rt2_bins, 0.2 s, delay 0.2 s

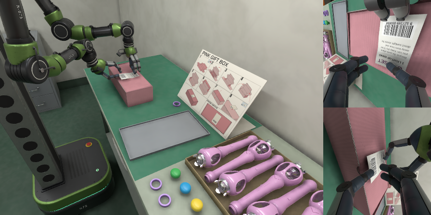R 416 -25 131, 86 -3 -51, 51 -3 86, 13, tips 0 -15 146, 12 14 147, -12 14 146. L 522 -45 130, 1 -57 -82, 0 82 -57, 40, tips 0 29 146, 12 -28 147, -12 -28 147. Base. Camera 137 -1061 628, 39 71 -58, 87 -48 0

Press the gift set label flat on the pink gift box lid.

0 112 108 138 128 146 128 217 128 126 128 128 130 128 128 130 128 128 128 128 128 128 128 121 128 128 128 128 128 128 128 128 128 128 128 128
